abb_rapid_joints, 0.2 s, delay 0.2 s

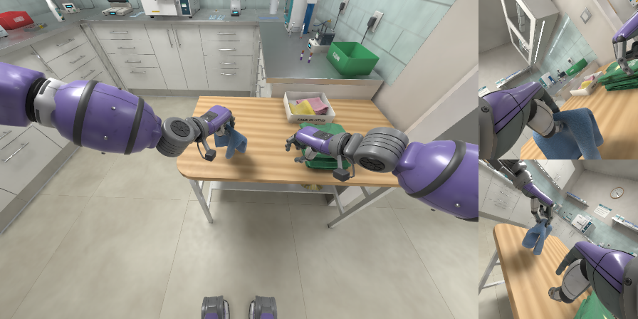R joints 66 69 -58 122 48 -33 25, 492 -173 921, 26 18 -95, 77 55 31, 16, tips 15 25 124, 15 68 126, 6 44 74, -10 40 66. L joints 128 35 -133 112 -14 -40 121, 574 32 950, 46 -26 -85, -72 46 -52, 0, tips 11 -39 123, 17 -59 125, 7 -45 63, -10 -43 56. Torso joints 434. Base. Head 0 52. Camera 161 0 1310, 62 0 -78, 0 -100 0
T_ROB_R: MoveAbsJ [66.5,69.5,-58.5,122.2,48.0,-32.7,25.1], vmax, fine, tool0;
T_ROB_R: g_MoveTo 16.4;
T_ROB_R: Set_thumb [14.8,24.5,124.3];
T_ROB_R: Set_index [15.5,68.3,125.6];
T_ROB_R: Set_middle [6.1,43.6,74.1];
T_ROB_R: Set_ring [-9.8,40.3,65.9];
T_ROB_L: MoveAbsJ [128.2,35.4,-133.2,112.3,-14.4,-40.0,120.7], vmax, fine, tool0;
T_ROB_L: g_MoveTo 0.0;
T_ROB_L: Set_thumb [11.3,-39.2,122.7];
T_ROB_L: Set_index [17.1,-59.1,125.1];
T_ROB_L: Set_middle [7.0,-44.5,62.7];
T_ROB_L: Set_ring [-10.4,-43.0,55.6];
Set_torso [434.2];
Set_base [0.0,0.0,0.0];
Set_head [-0.1,51.7];

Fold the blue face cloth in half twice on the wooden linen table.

T_ROB_R: MoveAbsJ [66.3,69.4,-58.6,122.0,47.8,-32.6,25.1], vmax, fine, tool0;
T_ROB_R: g_MoveTo 16.7;
T_ROB_R: Set_thumb [15.0,25.2,124.3];
T_ROB_R: Set_index [15.3,67.7,125.6];
T_ROB_R: Set_middle [5.7,43.5,74.0];
T_ROB_R: Set_ring [-9.8,40.6,65.7];
T_ROB_L: MoveAbsJ [114.8,38.6,-122.8,114.5,-20.6,-55.4,116.8], vmax, fine, tool0;
T_ROB_L: Set_thumb [16.0,-50.3,119.3];
T_ROB_L: Set_index [18.6,-45.8,120.0];
T_ROB_L: Set_middle [6.9,-44.5,63.1];
T_ROB_L: Set_ring [-10.2,-42.3,56.1];
Set_torso [435.3];
Set_base [0.1,0.0,0.0];
